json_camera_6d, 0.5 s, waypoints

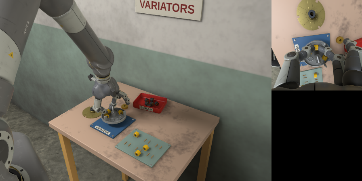R -127 83 1058, 3 74 67, 72 -48 50, 9, tips 0 -18 175, 30 95 176, 0 14 177, -30 95 176. Camera 665, -3 -86 -50
{"arm": {"position": [-0.127, 0.083, 1.058], "rotation": [-0.698, -0.471, 0.540, 0.716, -0.484, 0.503], "gripper": 0.009, "thumb": [0.000, -0.018, 0.175], "index": [0.030, 0.095, 0.176], "middle": [0.000, 0.014, 0.177], "ring": [-0.030, 0.095, 0.176]}}

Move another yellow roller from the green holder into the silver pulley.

{"arm": {"position": [-0.127, 0.083, 1.057], "rotation": [-0.698, -0.468, 0.542, 0.716, -0.482, 0.505], "gripper": 0.015, "thumb": [0.000, -0.022, 0.175], "index": [0.030, 0.097, 0.175], "middle": [0.000, 0.017, 0.178], "ring": [-0.030, 0.096, 0.175]}}
